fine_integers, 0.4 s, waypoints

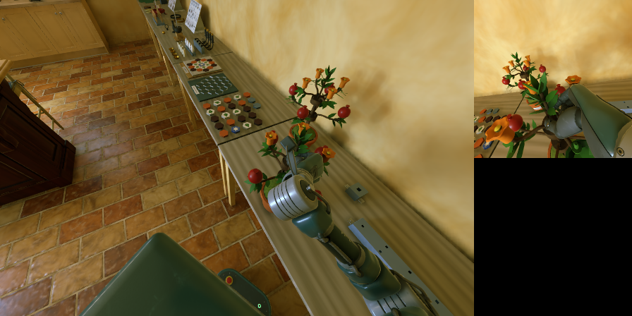R 483 75 1179, 56 55 -62, 74 -67 6, 6, tips 15 32 124, 16 62 125, 7 44 65, -10 41 58, -22 41 53. Base. Camera 115 40 1594, 50 34 -79, 56 -83 0
48303,7511,117878,-23527,-10831,-11741,614,1511,3177,12425,1558,6178,12532,666,4404,6526,-1002,4123,5843,-2204,4079,5301,0,0,0

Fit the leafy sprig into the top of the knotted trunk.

47419,6600,118943,-23525,-10830,-11742,759,1521,3067,12424,1519,6263,12533,671,4355,7133,-1000,4045,6458,-2137,3947,5855,20,0,0
